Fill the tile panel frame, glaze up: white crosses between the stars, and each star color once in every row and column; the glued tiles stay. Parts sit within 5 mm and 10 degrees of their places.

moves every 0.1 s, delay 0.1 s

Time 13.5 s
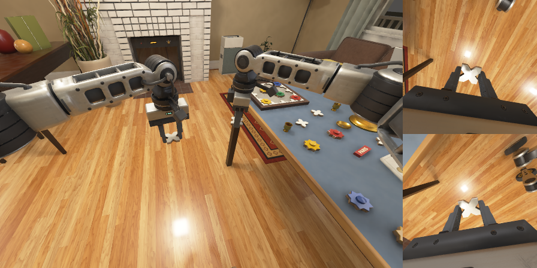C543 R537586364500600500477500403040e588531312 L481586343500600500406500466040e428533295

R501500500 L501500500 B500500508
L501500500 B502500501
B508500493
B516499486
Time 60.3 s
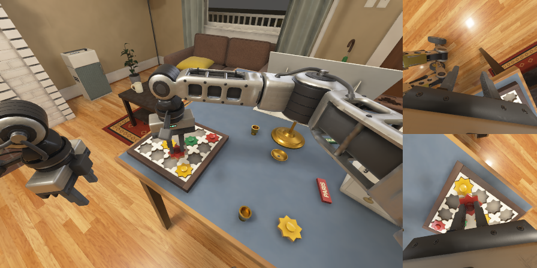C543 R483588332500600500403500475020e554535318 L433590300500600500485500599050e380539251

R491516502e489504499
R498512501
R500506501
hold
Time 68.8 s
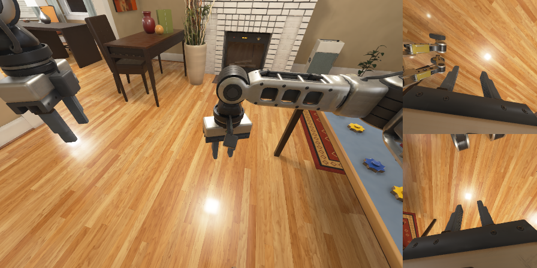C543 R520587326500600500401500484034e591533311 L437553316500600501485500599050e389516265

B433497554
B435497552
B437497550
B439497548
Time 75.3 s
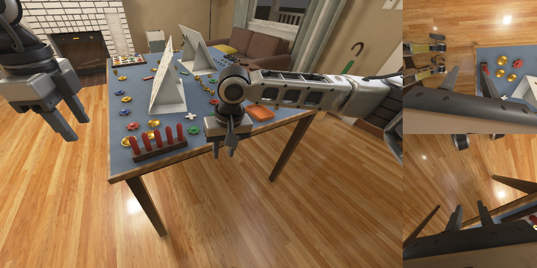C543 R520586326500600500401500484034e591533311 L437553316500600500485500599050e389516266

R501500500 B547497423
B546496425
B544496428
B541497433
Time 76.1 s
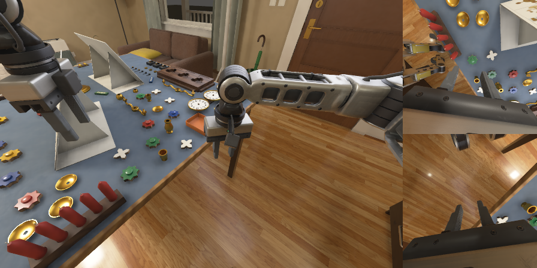C543 R520587326500600500401500484034e592533311 L437553316500600500485500599050e390516269

R499500499 B514500477
B507500489
L498500499
hold
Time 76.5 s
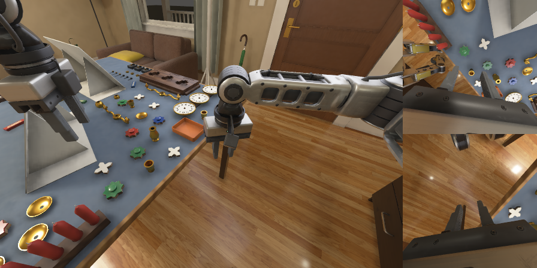C543 R520587325500600500401500484034e591533311 L437553316500600500485500599050e389516265

R500499500 L500500499
hold
hold
hold
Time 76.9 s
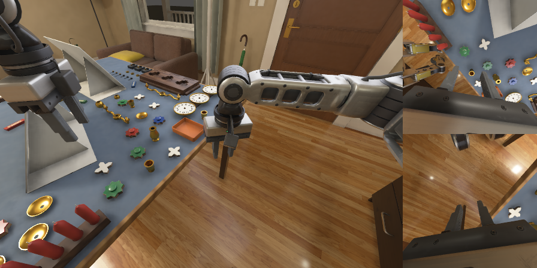C543 R520587326500600500401500484034e591533311 L437553316500600500485500599050e389516265

R494501503500500500521
R487501507
R477502512
R468503517
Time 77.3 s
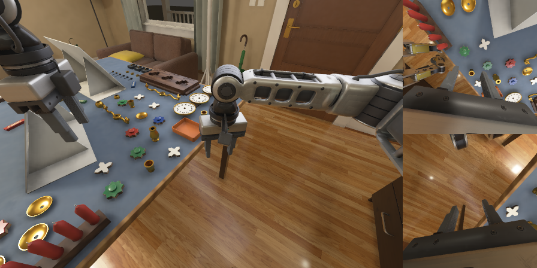C543 R516587328500600500401500484055e588534312 L437553316500600500485500599050e389516265

R461505520
R457505522
R456505523
R456505523
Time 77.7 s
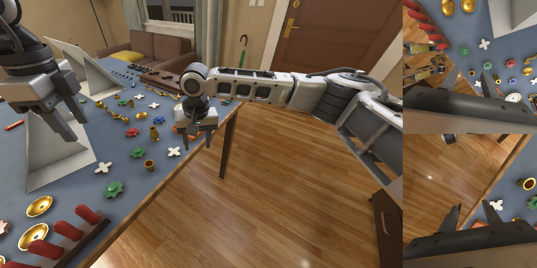C543 R498589337500600500401500484055e571535317 L437553316500600500485500599050e389516265

R459508522
R464512519
R474517513
R484519508e481506496
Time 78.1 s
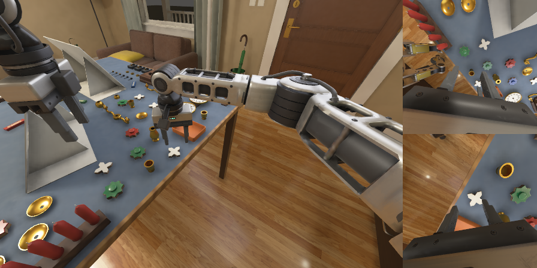C543 R482593345501600499401500484055e550536317 L437553316500600500485500599050e389516265

R493517505e490504498
R498512502
R500507500500501500500
hold
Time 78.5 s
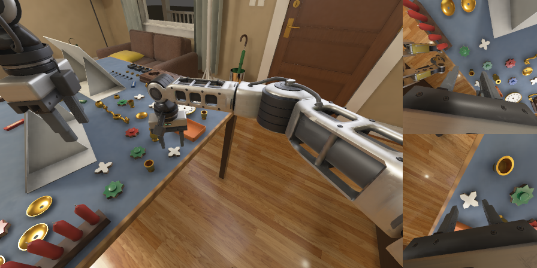C543 R479599347500600500401500484055e544539316 L437553316500600500485500599050e389516265

hold
hold
R500503500
R500508499
R500513498
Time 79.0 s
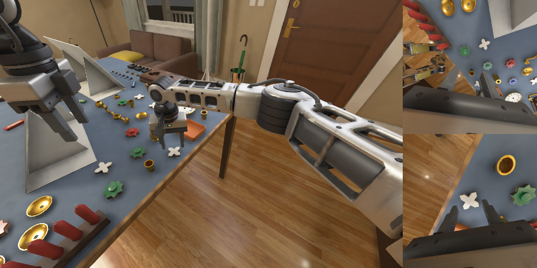C543 R479601347500600500401500485055e544539316 L437553316500600500485500599050e389516265

R500515499500501501500
R500514499
R501511500
R500507500
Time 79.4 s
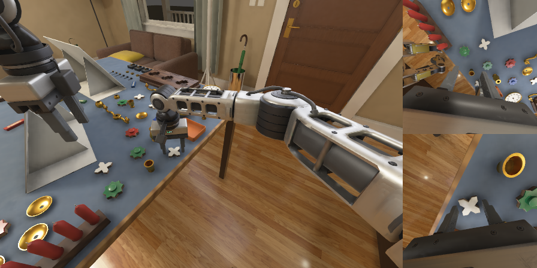C543 R479607346500600500401500486055e544543316 L437553316500600500485500599050e389516265

R500504500
hold
R500500500
R500500500500500500460
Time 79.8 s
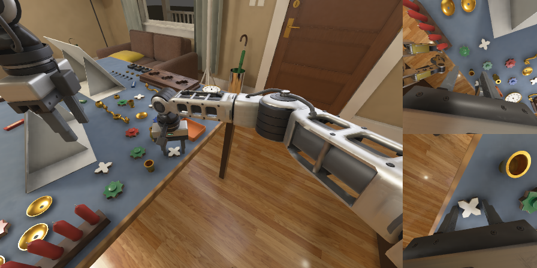C543 R479608347500600500401500486055e544544315 L437553316500600500485500599050e389516265

R500500500500500500460
R500500500500500500460
R500500500500500500490
R500500500500500500490
R500500500500500500490
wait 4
R500492500 L501506504500500500487
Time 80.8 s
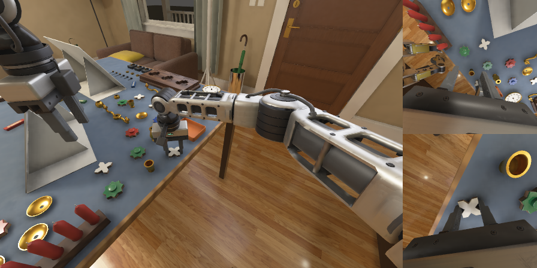C543 R479608347500600500401500486040e544544315 L437553316500600500485500599050e389516265

R501482499500498500500 L503513510
R505471497500493500500 L505522518
R512463494500488500500 L507529524
R525464488500485500500e533481506 L509535529
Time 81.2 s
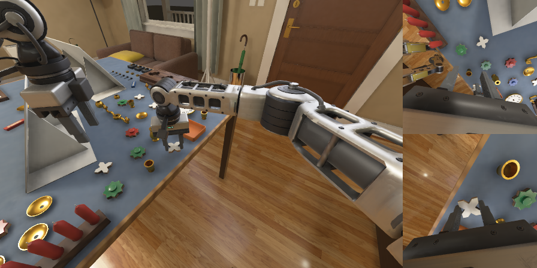C543 R481599346499600500402499479040e546540316 L439560322500600500485500599050e390518268

R537472481500483499500e544484504 L509539531
R544483477499483499500e550490500 L509540532
R547491476499483499500 L509540532
R547494476499483500500 L509540530
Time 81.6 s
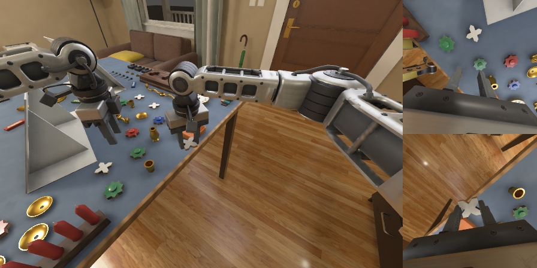C543 R497588337500600501411500455040e564534318 L442578335500600500485500599037e397525277

R544495477499484500500 L508538526
R538497480499487499500 L505533519
R530498484499490499500 L503527512
R521499489499493499500 L502520506
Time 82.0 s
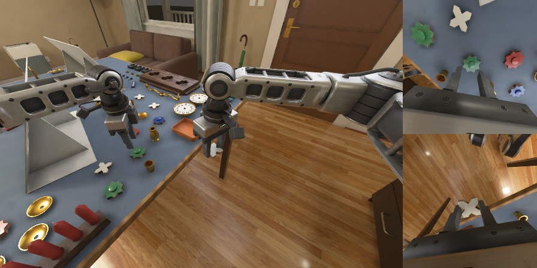C543 R515586328500600500423500437040e584533314 L445593345500600500485500599037e406533284

R514499493500495500500 L500514502
R506500496500497500500 L500507500
R502500499
R500500500 L500500500
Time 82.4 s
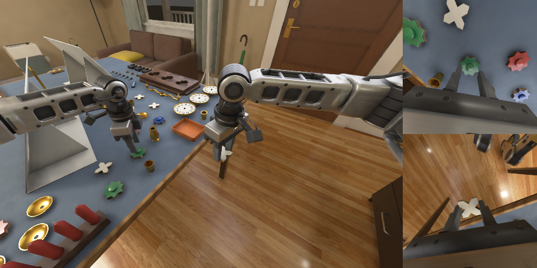C543 R520586325500600500427500432040e591533311 L446598346500600500485500599037e407536285

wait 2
L500503500
L499507500
L499510500
L500512500
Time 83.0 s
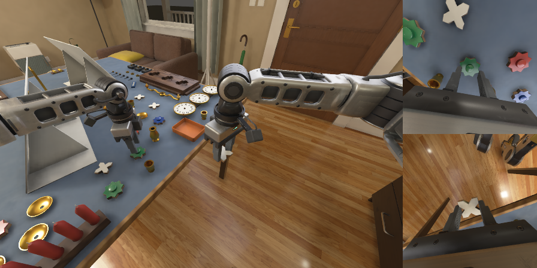C543 R520586326500600500427500432040e591533311 L445600346500600500485500599037e407537285

L500511500
L500509500
L500505500
L500503500
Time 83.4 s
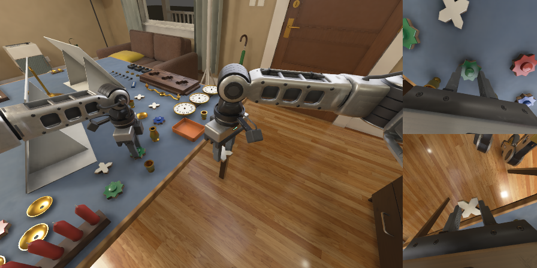C543 R520586326500600500427500432040e591533311 L445605346500600500485500599037e408539285

L500501500
hold
L500500500500500500463
hold
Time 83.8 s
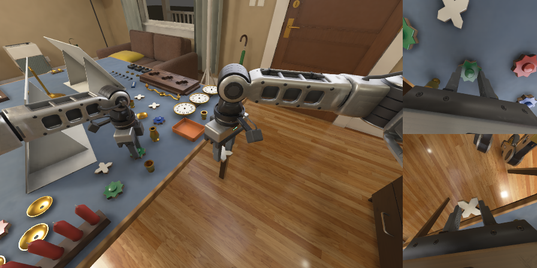C543 R520586326500600500427500432040e591533311 L445605346500600500485500599037e408539285

hold
hold
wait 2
L500493500
L500483500500501500500
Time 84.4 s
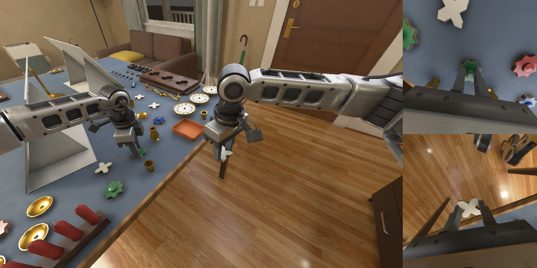C543 R520586326500600500427500432040e591533311 L445605346500600500485500599020e408539285

L502470500500505500500
L503460500500510500500
L506452500500512500500
L509449500499513500500
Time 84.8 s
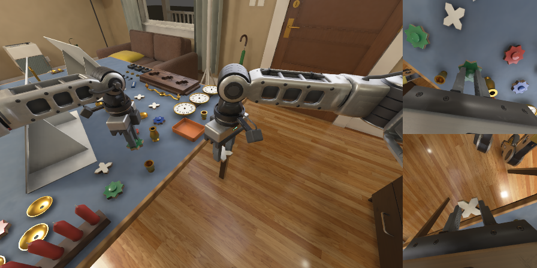C543 R520586326500600500427500432040e591533311 L446591346500600501495499600020e407534285

L514448500499514500500
L516449500500513500500
L516452499500513500500
L516456499500512500500
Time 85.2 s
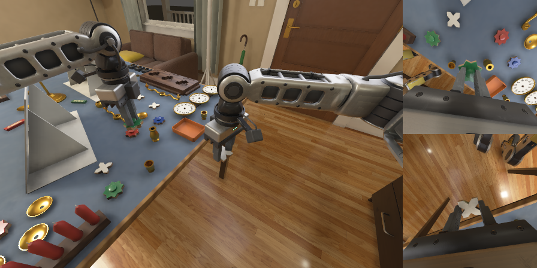C543 R520586326500600500427500432040e591533311 L452568346500600500516500599020e410523287

L514462500500510500500
L511469500500508500500
L507479500500506500500
L505487500500504500500
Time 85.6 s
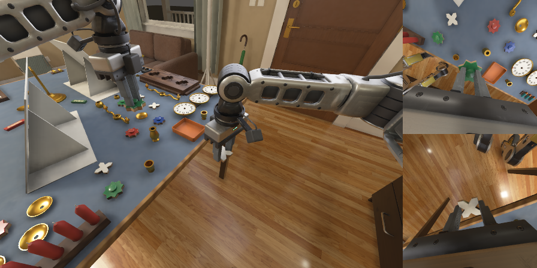C543 R520586326500600500427500432040e591533311 L458552346500600500530500595020e416515289

L503494500
hold
hold
B499500501
B496500506
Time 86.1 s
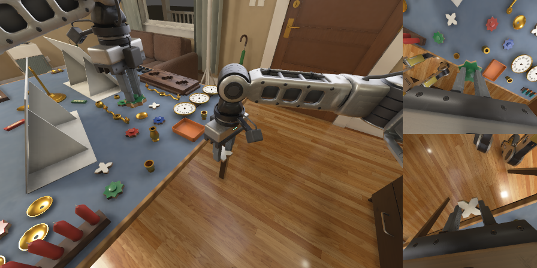C543 R520586325500600500427500432040e591533311 L459550346500600500532500595020e418513289

B489500516
B481500528
R499499499 L499499498 B474499539
B468498548
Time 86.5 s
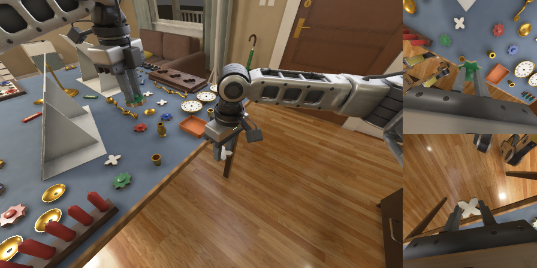C543 R520586325500600500427500432040e592533311 L459550345500600500532500595020e418513292

L499499499 B462498557
B457498565
R499499499 L499499499 B453497570
B451496574
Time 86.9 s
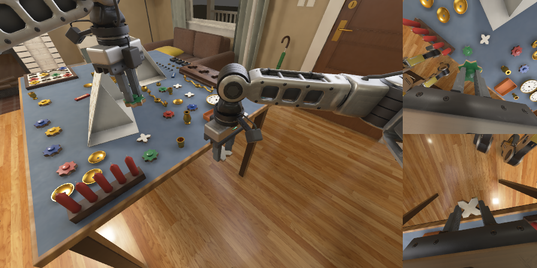C543 R520586326500600500427500432040e593533311 L459550345500600500532500595020e419513294

B450496576
R500500500 B449496577
B450497576
B452497572
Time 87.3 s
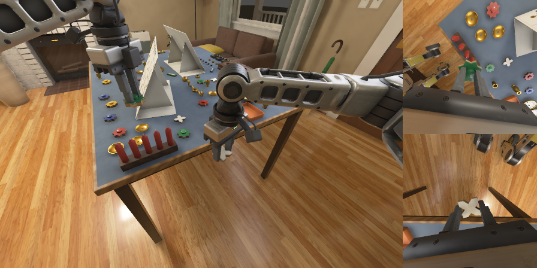C543 R519586326500600500427500432040e593533311 L458550345500600500532500595020e419513294

B456497567
B460497561
B465498554
B471499544
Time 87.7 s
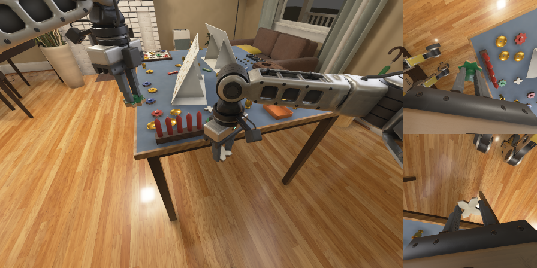C543 R519586326500600500427500432040e592533311 L458550345500600500532500595020e418513293

R501500500 B478500534
L501500501 B485500523
B492500512
R501501501 L502500501 B499500506
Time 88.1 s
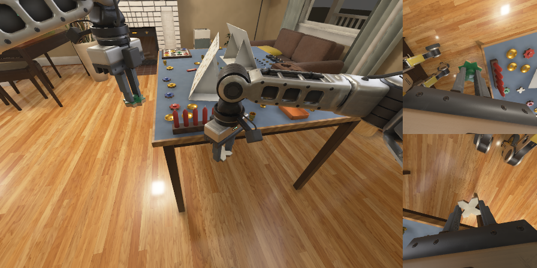C543 R520586326500600500427500432040e591533311 L459550345500600500532500595020e417513290

B506500509
B511500517
B516500527
R499500500 L498500500 B521501537
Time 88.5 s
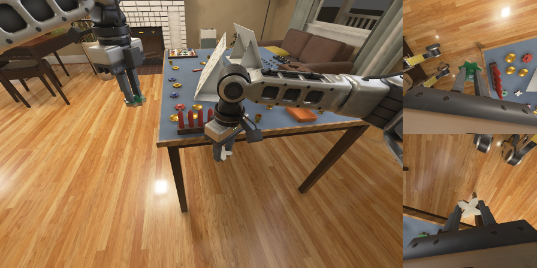C543 R520586326500600500427500432040e592533309 L459550345500600500532500595020e418513289

B525501545
B529502552
B534502559
B537502565
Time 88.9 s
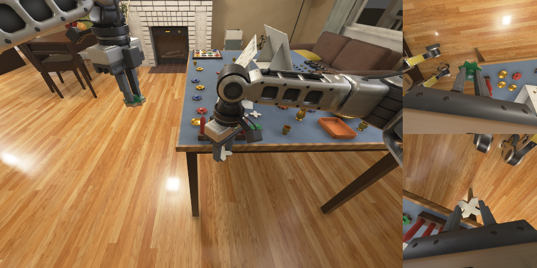C543 R520586326500600500427500432040e593533307 L459550345500600500532500595020e419513289

R499500501 B540502570
B542503574
L499500500 B544503577
B545503579
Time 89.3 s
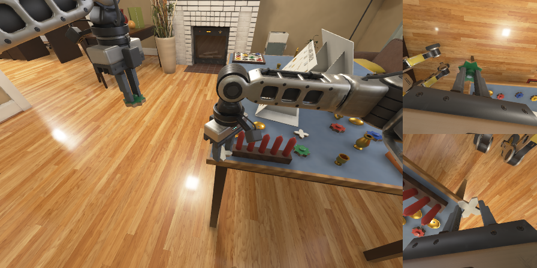C543 R519586326500600500427500432040e593533306 L459550345500600500532500595020e420513289

B545504580
B545504579
B545503578
B543503576
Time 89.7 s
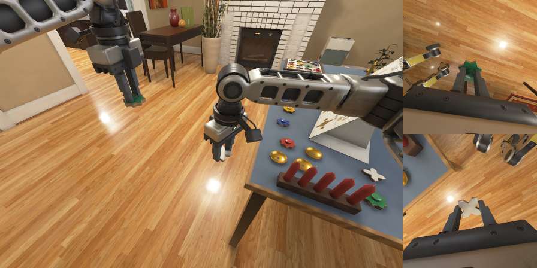C543 R520586326500600500427500432040e594533306 L458550345500600500532500595020e420513289

B541503573
B539502568
B536502562
B532502556
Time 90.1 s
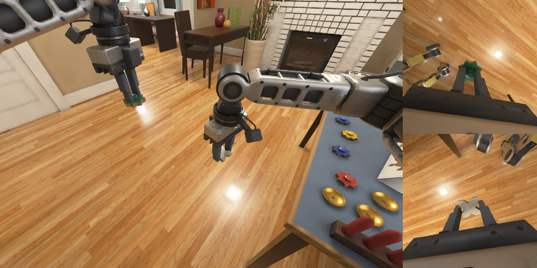C543 R520586326500600500427500432040e593533307 L458550345500600500532500595020e419513289

B528501550
B524501542
R501500499 B519501533
B514500525
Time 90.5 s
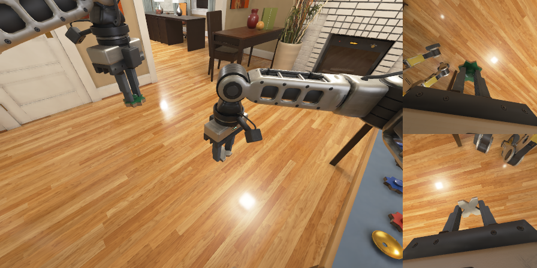C543 R520586326500600500427500432040e592533309 L458550345500600500532500595020e418513289

L501499499 B509500516
L502499500
R501499500
hold
